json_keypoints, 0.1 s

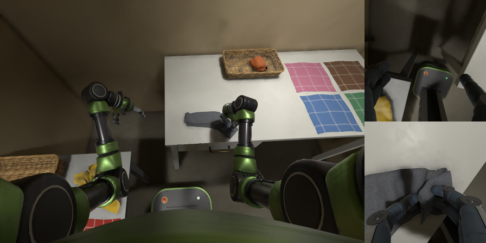R 500 -290 834, -16 -12 -98, -78 -59 20, 20, tips 0 -19 146, 12 18 147, -12 18 147. L 507 238 948, 0 0 -100, 17 -98 0, 116, tips 0 67 145, 12 -66 147, -12 -66 147. Base. Head -3 62. Camera 98 -3 1663, 47 -2 -88, -5 -100 0
{"right": {"points": [519.7, -275.2, 951.1, 515.9, -277.9, 829.6, 484.6, -301.4, 837.7], "thumb": [0.0, -19.1, 145.7], "index": [11.5, 18.0, 146.9], "middle": [-11.5, 17.9, 146.9]}, "left": {"points": [507.0, 238.8, 1067.8, 518.5, 171.3, 947.9, 494.9, 305.6, 947.7], "thumb": [0.0, 67.5, 145.5], "index": [11.5, -65.9, 146.5], "middle": [-11.5, -66.0, 146.6]}, "base": [0.0, 0.0, 0.000], "head": [-0.052, 1.082]}

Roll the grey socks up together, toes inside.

{"right": {"points": [509.9, -282.0, 954.7, 525.1, -271.0, 833.8, 486.9, -299.7, 835.8], "thumb": [0.0, -23.1, 145.7], "index": [11.5, 22.1, 146.9], "middle": [-11.5, 22.0, 147.0]}, "left": {"points": [507.1, 238.8, 1067.8, 518.4, 171.6, 947.9, 494.9, 305.5, 947.7], "thumb": [0.0, 67.4, 145.5], "index": [11.5, -66.3, 146.6], "middle": [-11.5, -66.4, 146.7]}, "base": [-0.1, 0.0, 0.000]}
